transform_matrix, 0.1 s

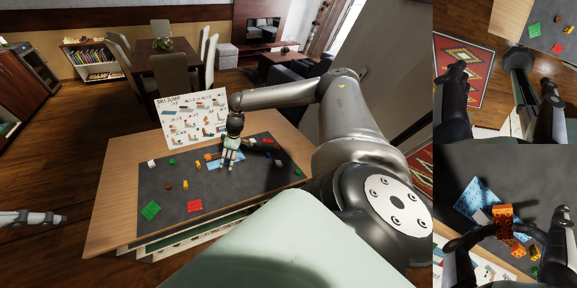R 475 -361 81, 1 1 -100, -61 79 1, 25, tips 0 -23 129, 23 91 139, 0 19 131, -23 90 138. L 351 250 384, 0 0 -100, 0 -100 0, 126, tips 0 76 145, 23 -74 147, 0 -74 147, -23 -74 147. Base. Head -33 48. Camera 121 -43 687, 56 -36 -74, -54 -84 0
right matrix: -0.792 -0.611 0.006 0.475 -0.611 0.792 0.014 -0.361 -0.013 0.008 -1.000 0.081; gripper: 0.025; thumb: 0.000 -0.023 0.129; index: 0.023 0.091 0.139; middle: 0.000 0.019 0.131; ring: -0.023 0.090 0.138
left matrix: 1.000 0.000 -0.002 0.351 0.000 -1.000 -0.005 0.250 -0.002 0.005 -1.000 0.384; gripper: 0.126; thumb: 0.000 0.076 0.145; index: 0.023 -0.074 0.147; middle: 0.000 -0.074 0.147; ring: -0.023 -0.074 0.147
base: 0.000 0.000 0.000
head: -0.570 0.834

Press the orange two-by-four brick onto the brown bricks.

right matrix: -0.567 -0.824 0.010 0.503 -0.824 0.567 0.012 -0.341 -0.015 -0.002 -1.000 0.080; gripper: 0.010; thumb: 0.000 -0.012 0.124; index: 0.023 0.095 0.135; middle: 0.000 0.002 0.122; ring: -0.023 0.088 0.140
left matrix: 1.000 0.000 -0.001 0.351 0.000 -1.000 -0.005 0.250 -0.001 0.005 -1.000 0.384
head: -0.569 0.834
